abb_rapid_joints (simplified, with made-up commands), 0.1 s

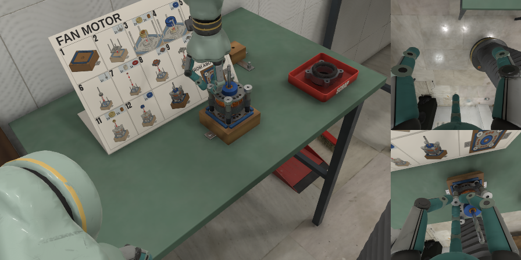R joints 106 31 -115 66 -100 96 -15, 617 -263 127, 0 0 -100, -96 -29 0, 15, tips 0 -15 145, 14 7 145, -13 8 146. L joints 115 43 -104 85 -111 116 -89, 539 290 231, 0 0 -100, 0 -100 0, 142, tips 0 82 147, 71 -41 147, -71 -41 147. Torso joints 341. Base. Camera 377 362 676, 29 -63 -72, -93 -35 -7
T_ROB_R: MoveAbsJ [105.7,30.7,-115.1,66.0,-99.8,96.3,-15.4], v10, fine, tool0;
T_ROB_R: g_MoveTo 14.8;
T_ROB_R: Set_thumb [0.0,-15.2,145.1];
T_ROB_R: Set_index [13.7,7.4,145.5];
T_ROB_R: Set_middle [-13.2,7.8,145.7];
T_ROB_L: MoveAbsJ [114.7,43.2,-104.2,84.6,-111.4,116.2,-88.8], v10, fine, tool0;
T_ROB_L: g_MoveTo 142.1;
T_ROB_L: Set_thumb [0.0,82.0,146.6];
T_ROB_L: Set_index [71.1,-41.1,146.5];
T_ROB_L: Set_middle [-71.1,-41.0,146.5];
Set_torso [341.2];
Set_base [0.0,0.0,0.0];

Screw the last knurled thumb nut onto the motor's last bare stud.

T_ROB_R: MoveAbsJ [105.0,31.0,-113.4,66.0,-101.6,97.5,22.3], v80, fine, tool0;
T_ROB_R: g_MoveTo 0.0;
T_ROB_R: Set_thumb [0.0,-10.2,143.1];
T_ROB_R: Set_index [5.7,3.4,141.5];
T_ROB_R: Set_middle [-5.1,2.4,141.0];
Set_base [0.1,0.1,0.0];
